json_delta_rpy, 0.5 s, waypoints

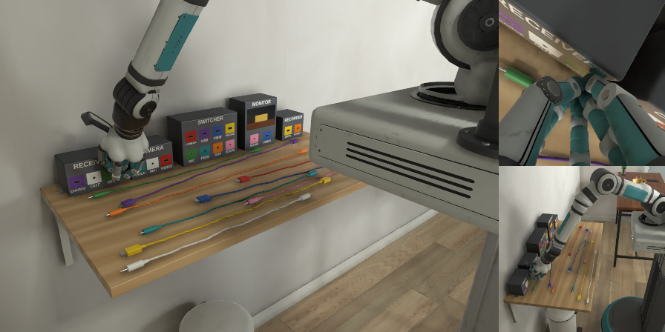R 708 288 969, 57 2 -82, -23 -96 -18, 1, tips 0 -9 148, 11 -2 151, 1 4 149, -10 8 149, -12 -4 148. Base. Camera -161 588 1336, 71 -59 -38, -63 -77 1

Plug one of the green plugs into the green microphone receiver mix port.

{"arm": {"position": {"x": 5.4, "y": -0.4, "z": -4.5}, "rotation": {"roll": 0.0, "pitch": -0.3, "yaw": -1.2}, "grip": 0.00, "thumb": {"thumb_x": 0.0, "thumb_y": 6.3, "thumb_z": -3.3}, "index": {"index_x": -7.4, "index_y": 3.9, "index_z": -4.8}, "middle": {"middle_x": -3.1, "middle_y": -6.1, "middle_z": -3.1}, "ring": {"ring_x": 4.0, "ring_y": -7.0, "ring_z": -5.0}, "little": {"little_x": 6.0, "little_y": 3.0, "little_z": -4.0}}}
